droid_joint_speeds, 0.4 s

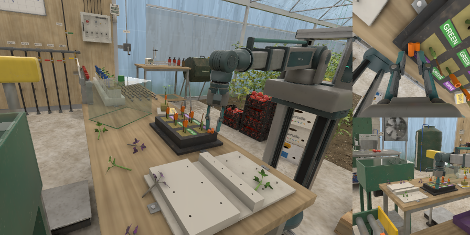R joints -7 87 84 84 1 -85 -43, 678 80 922, 2 2 -100, 76 -65 0, 24. Torso joints 695. Camera 1099 543 1174, -46 -81 -35, -88 47 7

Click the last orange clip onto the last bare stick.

[0.00, 0.00, 0.000, 0.000, 0.00, 0.00, 0.00, 0.91, 0.000]
